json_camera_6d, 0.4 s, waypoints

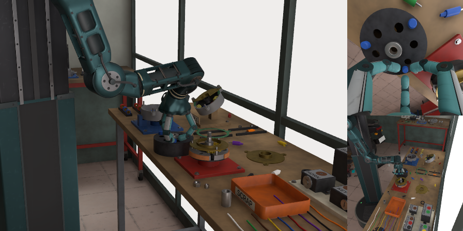R 2 80 1368, -2 97 26, 60 22 -77, 24, tips 0 -20 137, 18 10 137, -18 10 136. Base. Camera 480, 2 -97 -26
{"arm": {"position": [0.002, 0.080, 1.368], "rotation": [0.800, -0.145, 0.582, 0.599, 0.217, -0.770], "gripper": 0.024, "thumb": [0.000, -0.020, 0.137], "index": [0.018, 0.010, 0.137], "middle": [-0.018, 0.010, 0.136]}, "base": [0.000, 0.000, 0.000]}

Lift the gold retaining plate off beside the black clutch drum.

{"arm": {"position": [0.003, 0.052, 1.361], "rotation": [0.800, -0.146, 0.582, 0.600, 0.217, -0.770], "gripper": 0.024, "thumb": [0.000, -0.020, 0.137], "index": [0.018, 0.010, 0.137], "middle": [-0.018, 0.011, 0.137]}, "base": [0.000, 0.000, 0.000]}
